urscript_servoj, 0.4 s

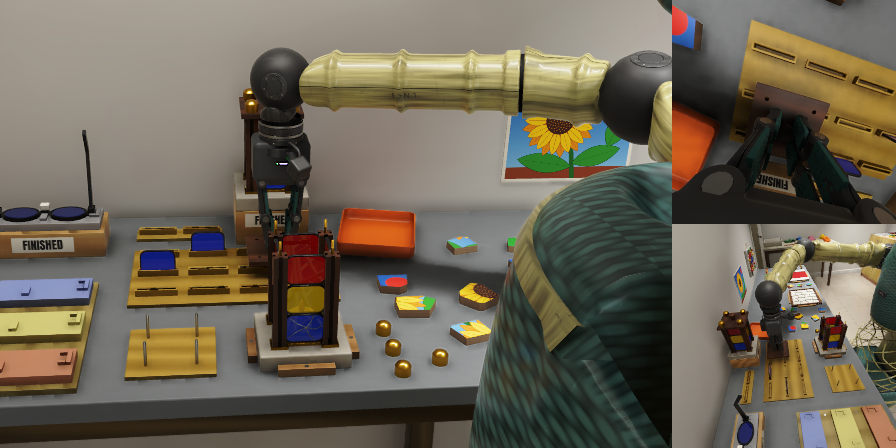R joints 100 3 82 73 102 86 -109, 788 227 857, -1 0 -100, 3 100 0, 18. Torso joints 482. Base. Camera -481 383 1426, 90 -17 -40, -17 -98 3
servoj([1.7441, 0.0438, 1.4355, 1.2685, 1.7810, 1.5024, -1.9012])
rq_move(213)
set_torso([0.482])
set_base([0.000, 0.000, 0.0000])

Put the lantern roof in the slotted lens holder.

servoj([1.7392, 0.0461, 1.4312, 1.2743, 1.7760, 1.4950, -1.8979])
rq_move(233)
